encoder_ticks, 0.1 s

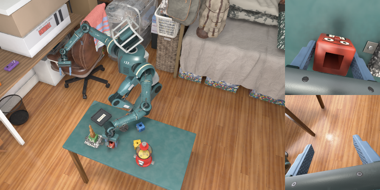R joints -48 124 7 81 2 45 -100, 514 -403 27, 36 56 -74, 84 -54 0, 78. L joints 75 55 -68 62 76 -93 -143, 545 473 16, 3 4 -100, 54 -84 -1, 66. Torso joints 223. Base. Camera 875 1293 1553, -39 -53 -76, -81 59 0
1507,3460,2125,2971,2074,2565,913,78,2904,2675,1269,2754,2913,995,423,66,223,0,0,2048

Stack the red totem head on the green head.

1508,3460,2125,2972,2073,2565,913,78,2878,2729,1273,2873,2872,1062,489,65,223,0,0,2048
